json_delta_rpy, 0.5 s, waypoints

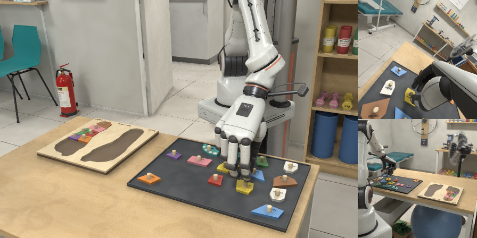R 519 512 66, 1 0 -100, 95 30 0, 16, tips 21 48 177, 34 85 178, 9 86 178, -14 57 94, -30 55 84. Camera 1140 1083 588, -53 -74 -40, -80 60 -4

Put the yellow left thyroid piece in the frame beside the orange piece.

{"arm": {"position": {"x": -1.2, "y": 2.2, "z": -6.1}, "rotation": {"roll": 0.4, "pitch": 0.0, "yaw": 0.1}, "thumb": {"thumb_x": 0.0, "thumb_y": -0.2, "thumb_z": 0.0}, "index": {"index_x": 0.0, "index_y": -0.5, "index_z": 0.7}, "middle": {"middle_x": 0.0, "middle_y": -0.7, "middle_z": 0.0}, "ring": {"ring_x": -0.1, "ring_y": 0.5, "ring_z": -0.4}, "little": {"little_x": 0.4, "little_y": 0.0, "little_z": -0.1}}}
